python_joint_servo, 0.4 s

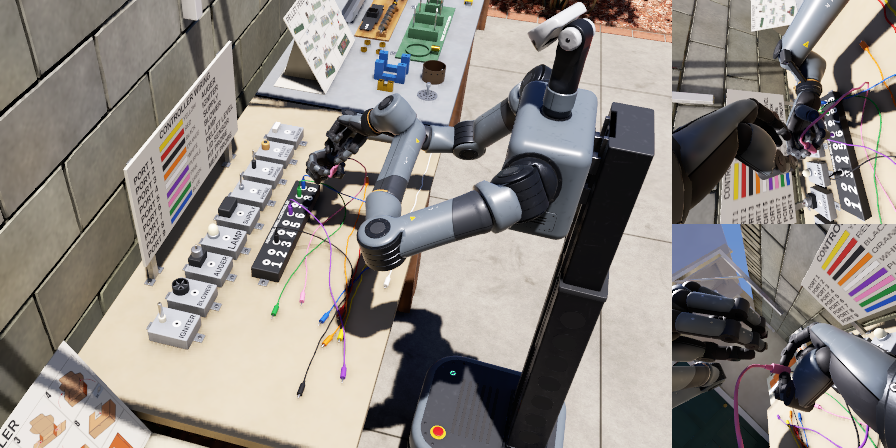R joints 29 17 -13 76 120 -72 -2, 546 26 223, -60 80 4, 79 57 23, 0, tips 17 34 107, 25 55 109, 6 45 64, -14 42 57. L joints 59 44 -61 128 27 -86 22, 539 10 285, 47 37 -80, -60 80 2, 25, tips 17 -26 124, 25 -67 124, 6 -68 124, -13 -40 66. Torso joints 742. Base. Camera 111 1420 1361, 21 -72 -66, -95 -31 3
right.servo_j([0.500, 0.290, -0.228, 1.331, 2.095, -1.257, -0.031])
right.gripper.move(0.000)
right.move_thumb(0.017, 0.034, 0.107)
right.move_index(0.025, 0.055, 0.109)
right.move_middle(0.006, 0.045, 0.064)
right.move_ring(-0.014, 0.042, 0.057)
left.servo_j([1.037, 0.771, -1.063, 2.232, 0.476, -1.501, 0.379])
left.gripper.move(0.025)
left.move_thumb(0.017, -0.026, 0.124)
left.move_index(0.025, -0.067, 0.124)
left.move_middle(0.006, -0.068, 0.124)
left.move_ring(-0.013, -0.040, 0.066)
torso.move(0.742)
base.move(0.000, 0.000, 0.000)

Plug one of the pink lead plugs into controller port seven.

right.servo_j([0.500, 0.290, -0.229, 1.330, 2.095, -1.258, -0.032])
right.move_thumb(0.021, 0.044, 0.102)
right.move_index(0.024, 0.046, 0.104)
right.move_middle(0.006, 0.045, 0.063)
right.move_ring(-0.013, 0.043, 0.057)
left.servo_j([1.003, 0.764, -1.133, 2.198, 0.412, -1.457, 0.408])
left.move_thumb(0.017, -0.027, 0.123)
left.move_index(0.026, -0.067, 0.125)
